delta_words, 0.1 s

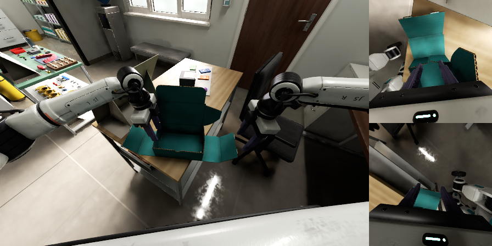R 246 440 279, -4 100 2, -1 2 -100, 68. L -125 446 323, 11 99 0, 11 -1 99, 55. Base. Head -7 50. Camera 1334, 0 76 65, 100 0 0

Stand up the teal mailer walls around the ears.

R right 6 down 31 away 1 tipnear 1 cw 6 tipright 1 L left 2 down 16 near 3 tipnear 1 open 1
